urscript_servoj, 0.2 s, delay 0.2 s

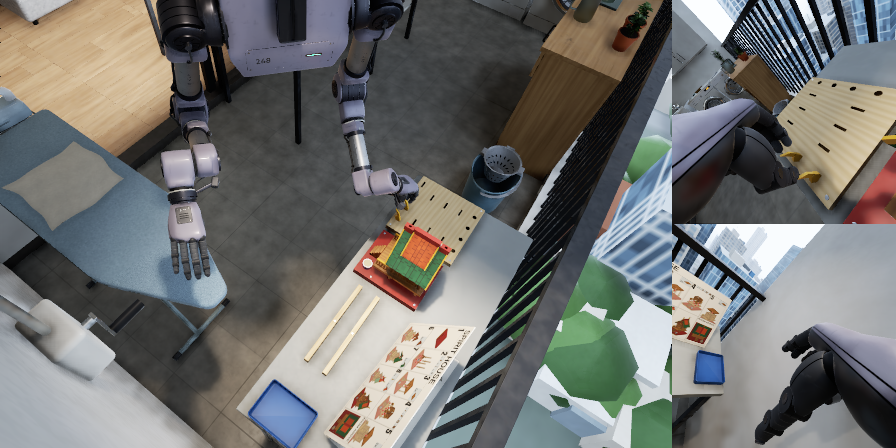R joints -20 8 135 0 -55 1, 418 -301 420, 39 -10 -91, 92 9 39, 96, tips 15 -12 123, 26 105 124, 5 106 125, -16 106 122, -40 102 103. L joints -21 -3 83 -41 -82 123, 198 366 124, -2 5 -100, 35 -93 -6, 29, tips 14 -25 124, 22 -69 126, 5 -68 125, -11 -40 66, -27 -38 59. Torso joints 779. Base. Camera 952 -164 1381, -49 18 -85, 26 96 6
servoj([-0.3522, 0.1411, 2.3566, -0.0037, -0.9565, 0.0089]) # right
rq_move(0) # right
set_thumb([0.015, -0.012, 0.123]) # right
set_index([0.026, 0.105, 0.124]) # right
set_middle([0.005, 0.106, 0.125]) # right
set_ring([-0.016, 0.106, 0.122]) # right
set_little([-0.040, 0.102, 0.103]) # right
servoj([-0.3602, -0.0483, 1.4499, -0.7082, -1.4238, 2.1486]) # left
rq_move(179) # left
set_thumb([0.014, -0.025, 0.124]) # left
set_index([0.022, -0.069, 0.126]) # left
set_middle([0.005, -0.068, 0.125]) # left
set_ring([-0.011, -0.040, 0.066]) # left
set_little([-0.027, -0.038, 0.059]) # left
set_torso([0.779])
set_base([0.000, 0.000, 0.0000])

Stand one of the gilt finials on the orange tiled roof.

servoj([-0.3531, 0.1426, 2.3570, -0.0028, -0.9566, 0.0101]) # right
servoj([-0.2214, -0.0082, 1.1836, -0.4967, -1.4317, 2.4468]) # left
set_index([0.023, -0.069, 0.126]) # left
set_ring([-0.012, -0.041, 0.066]) # left
set_little([-0.027, -0.037, 0.059]) # left
